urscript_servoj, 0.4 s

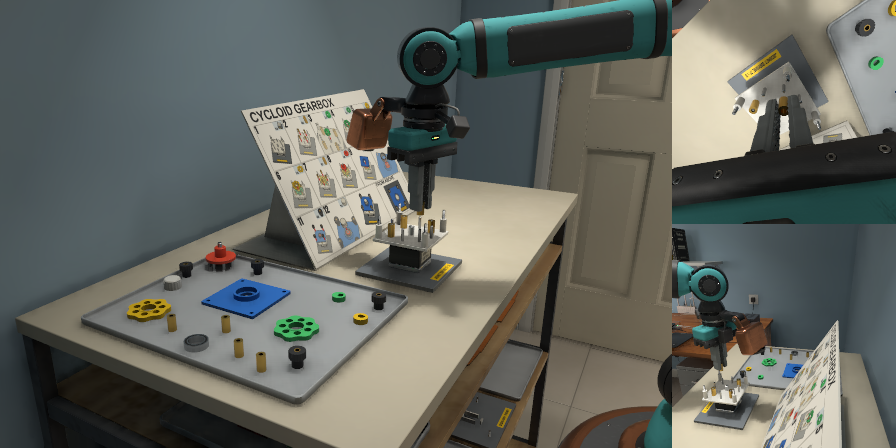R joints -38 -7 104 0 83 48, 474 325 134, 0 0 -100, 17 99 0, 11. Base. Camera -6 1088 399, 62 -72 -32, -76 -65 0
servoj([-0.6671, -0.1183, 1.8191, -0.0007, 1.4409, 0.8350])
rq_move(230)
set_base([0.000, 0.000, 0.0000])

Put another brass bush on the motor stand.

servoj([-0.6675, -0.1172, 1.8440, -0.0010, 1.4151, 0.8356])
rq_move(254)
